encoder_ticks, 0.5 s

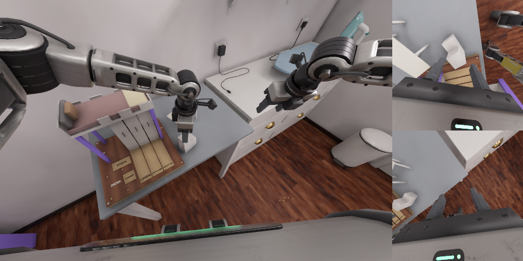R joints 118 70 -124 123 -103 66 55, 426 -291 219, 34 0 -94, 1 -100 0, 60. L joints 95 9 -113 90 -86 72 -16, 415 8 127, 0 8 -100, -100 10 1, 60. Torso joints 453. Base. Head -5 53. Camera 114 -7 538, 60 -5 -80, -9 -100 0
3387,2844,637,3453,874,2802,2674,60,3127,2148,759,3075,1070,2867,1870,60,453,0,0,2048,1990,2652

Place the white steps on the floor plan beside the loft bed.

3388,2845,637,3454,874,2803,2674,60,3146,2084,718,3095,1004,2908,1699,60,453,0,0,2048,1992,2651
